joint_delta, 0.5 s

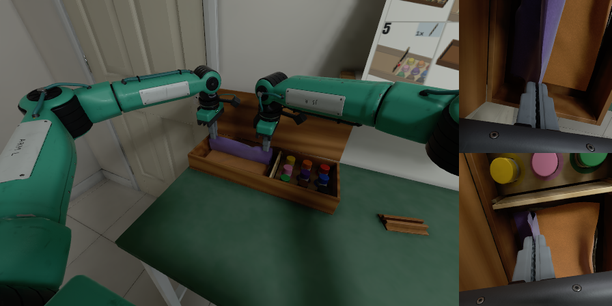R joints 110 -5 -108 61 -70 80 -25, 673 114 102, 13 -1 -99, -99 5 -13, 2. L joints 106 47 -100 86 97 -87 -55, 679 318 102, 11 -1 -99, -99 5 -11, 2. Torso joints 455. Base. Head 22 36. Camera 137 35 462, 75 30 -59, 37 -93 0

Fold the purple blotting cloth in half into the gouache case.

R483512506540521505523500 L493518483538515492517499 B500500500
